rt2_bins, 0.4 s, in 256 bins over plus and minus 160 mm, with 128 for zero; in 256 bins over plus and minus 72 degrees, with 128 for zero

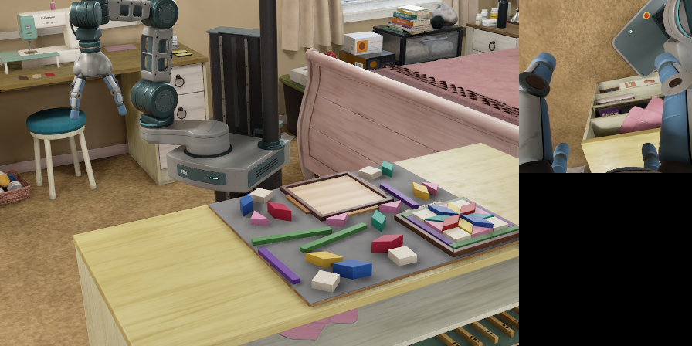R 344 -179 244, 0 0 -100, 0 100 0, 160, tips 0 -93 158, 93 0 158, 0 93 158, -93 0 158. Base. Camera 1775 1213 825, -79 -47 -38, -50 86 -3

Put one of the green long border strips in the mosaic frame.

0 128 128 128 128 128 128 0 128 128 128 128 128 128 128 128 128 128 128 128 122 128 128
